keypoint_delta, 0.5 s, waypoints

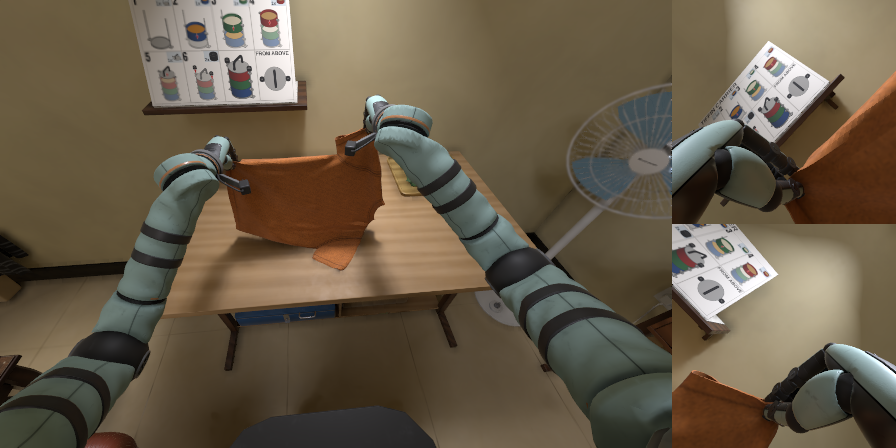R 76 266 555, -5 77 63, -7 -63 77, 0, tips 14 32 105, 18 41 105, 4 40 106. L -241 337 515, -5 80 60, 7 60 -79, 0, tips 12 -32 104, 19 -43 106, 2 -42 106. Base. Head -5 42. Camera 1415, 1 73 68, 100 -1 0

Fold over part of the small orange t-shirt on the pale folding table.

R503479479498498502498497502t500513496i499494498m500495497 L505474460499502497499503497t503479491i497516493m502508496 B500500500 E501497
